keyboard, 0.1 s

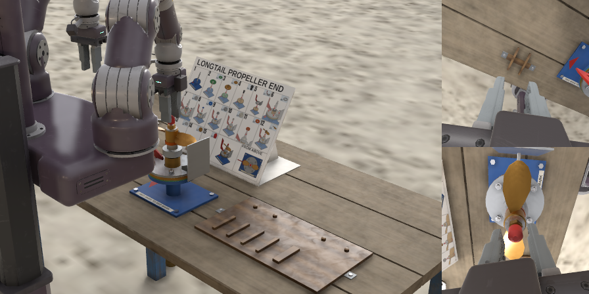R -135 708 1734, 1 100 0, -50 0 -87, 33. L -375 638 1934, 0 100 0, 87 0 -49, 30. Base. Camera 945, 0 42 91, 100 0 0

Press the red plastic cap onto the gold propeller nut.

R> r6
